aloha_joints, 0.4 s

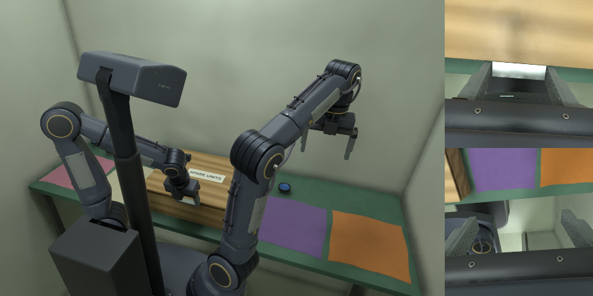R joints -71 15 -100 62 -3 111 -30, 342 -383 388, 0 0 -100, 0 -100 0, 110. L joints -57 8 -2 129 -32 53 73, 275 40 122, 29 0 -96, 0 -100 0, 70. Torso joints 392. Base. Camera -417 -340 846, 79 28 -54, 34 -94 0
[-0.994, 0.137, -0.042, 2.260, -0.555, 0.932, 1.279, 0.64, -1.233, 0.255, -1.744, 1.077, -0.059, 1.939, -0.520, 1.00, 0.392, 0.000, 0.000, 0.000]

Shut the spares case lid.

[-0.987, 0.146, -0.043, 2.260, -0.533, 0.927, 1.266, 0.58, -1.235, 0.255, -1.746, 1.078, -0.059, 1.939, -0.520, 1.00, 0.393, 0.000, 0.000, 0.000]
